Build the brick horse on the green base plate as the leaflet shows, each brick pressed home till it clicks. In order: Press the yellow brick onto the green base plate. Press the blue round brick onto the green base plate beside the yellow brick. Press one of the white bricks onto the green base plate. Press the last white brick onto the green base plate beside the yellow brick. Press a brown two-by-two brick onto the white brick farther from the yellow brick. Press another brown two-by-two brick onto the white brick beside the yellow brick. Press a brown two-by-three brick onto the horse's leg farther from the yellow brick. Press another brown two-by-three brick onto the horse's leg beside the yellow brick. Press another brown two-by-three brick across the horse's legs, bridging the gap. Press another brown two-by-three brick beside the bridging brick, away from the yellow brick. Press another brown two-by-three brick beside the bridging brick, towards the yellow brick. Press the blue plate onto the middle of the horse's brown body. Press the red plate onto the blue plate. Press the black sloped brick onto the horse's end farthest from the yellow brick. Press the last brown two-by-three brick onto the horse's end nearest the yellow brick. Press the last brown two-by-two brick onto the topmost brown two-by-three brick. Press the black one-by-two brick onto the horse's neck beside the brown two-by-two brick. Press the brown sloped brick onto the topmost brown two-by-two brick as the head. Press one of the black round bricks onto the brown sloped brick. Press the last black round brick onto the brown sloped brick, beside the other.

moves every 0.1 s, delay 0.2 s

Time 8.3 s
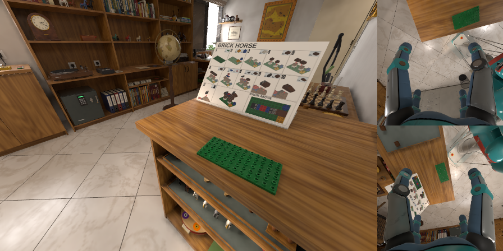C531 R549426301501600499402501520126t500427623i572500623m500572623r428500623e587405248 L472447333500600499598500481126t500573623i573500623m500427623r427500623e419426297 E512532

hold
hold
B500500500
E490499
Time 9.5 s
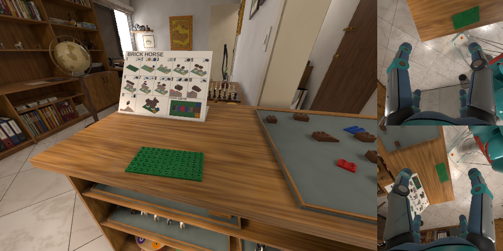C528 R496427315501600500409501458126t500427623i572500623m500572623r428500623e558406295 L415448294500600500590500544126t500573623i573500623m500427623r427500623e393427234 E475528

hold
hold
hold
hold
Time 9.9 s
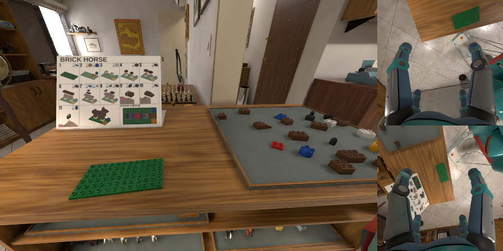C527 R481427312501600500418501442126t500427623i572500623m500572623r428500623e545406304 L404449278500600500581500559126t500573623i573500623m500427623r427500623e394427215 E465528

hold
hold
R502494499t500506500i494500500m500494500r506500500
R505489499500499500500t500512500i488500500m500488500r512500500e501495494 L501499498e501496497
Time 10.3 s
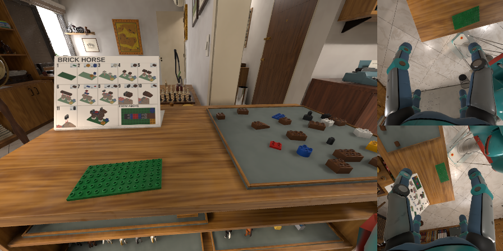C527 R481427312501600500418501442126t500427623i572500623m500572623r428500623e545406304 L404449278500600500581500559126t500573623i573500623m500427623r427500623e394427215 E465528

R513485501500498500500e508492492 L500498496e501494494
R524483502500497500500t500509499i490500499m500490499r510500499e518490492 L501498495e500495494
R538486506500495500500t500506500i490500500m500490500r510500500e534491496 L501498494e500496493
R550492510500493500500t500506500i489500500m500489500r511500500e546495500 L501498494e499496492
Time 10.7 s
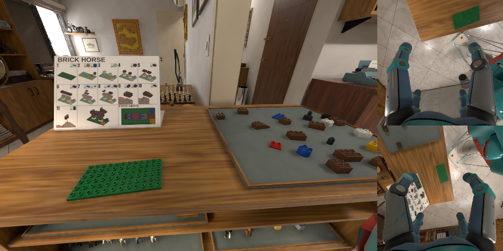C527 R486422313501600500420501440107t500440623i560500623m500560623r440500623e548403301 L404449277500600500581500559126t500573623i573500623m500427623r427500623e394426213 E465528

R555499513500492500500t500506500i488500500m500488500r512500500e552502506 L501498493e499496491
R554507514501492500500t500506500i489500500m500489500r511500500e552508509 L500499491e498496490
R550517514501491500500t500507500i489500500m500489500r511500500e551514511 L500499490e498495489
R546525514500491500500t500508500i488500500m500488500r512500500 L499499489e498496488
